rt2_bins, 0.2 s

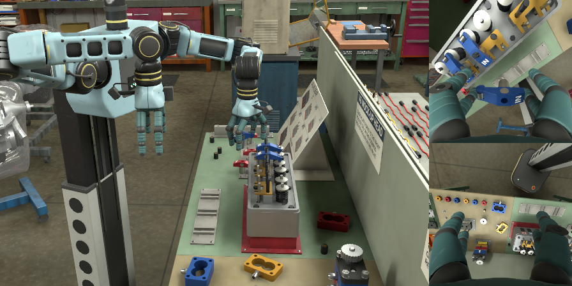R 330 -291 399, 0 0 -100, -44 90 0, 112, tips 19 -66 131, 19 66 131, -19 66 131, -19 -66 131. L 420 88 261, -1 1 -100, -38 -93 -1, 90, tips 19 53 131, 19 -53 131, -19 -44 131, -19 45 131. Base. Camera 896 -1171 831, -39 83 -40, 91 41 -2

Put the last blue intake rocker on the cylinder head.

0 128 128 128 128 128 128 0 128 128 128 128 128 128 128 128 128 128 128 128 159 100 133 127 127 64 49 128 128 128 128 128 128 128 128 128 128 128 128 128 128 128
